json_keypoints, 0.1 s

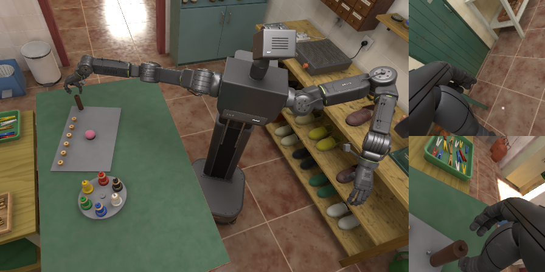R 38 -861 139, 1 0 -100, 15 -99 0, 38, tips 12 14 104, 20 64 106, 6 65 105, -8 34 55, -18 33 50. L 392 409 334, 0 0 -100, -100 0 0, 81, tips 13 10 103, 18 -89 104, 3 -90 105, -11 -90 102, -24 -88 86. Base. Camera 920 -145 1156, -61 -1 -79, -18 98 12
{"right": {"points": [37.0, -861.0, 259.0, 33.5, -832.6, 138.9, 42.2, -889.7, 139.0], "thumb": [12.4, 14.0, 104.5], "index": [20.2, 64.2, 105.9], "middle": [5.8, 64.6, 105.5], "ring": [-8.3, 34.1, 55.1], "little": [-17.6, 33.0, 50.0]}, "left": {"points": [392.4, 409.5, 453.6, 342.0, 409.5, 333.7, 442.6, 409.5, 333.6], "thumb": [12.6, 10.4, 103.3], "index": [17.7, -89.1, 104.2], "middle": [3.3, -89.5, 105.2], "ring": [-10.6, -90.1, 102.1], "little": [-23.7, -87.9, 85.7]}, "base": [0.0, 0.0, 0.000]}

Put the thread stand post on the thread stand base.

{"right": {"points": [38.9, -860.8, 247.3, 34.5, -832.2, 127.3, 43.1, -889.4, 127.3], "thumb": [12.4, 14.1, 104.5], "index": [20.2, 63.8, 105.9], "middle": [5.8, 64.7, 105.4], "ring": [-8.3, 34.2, 54.8], "little": [-18.0, 33.6, 49.5]}, "left": {"points": [392.4, 409.4, 453.7, 342.0, 409.2, 333.8, 442.6, 409.2, 333.6]}, "base": [-0.1, 0.0, 0.000]}
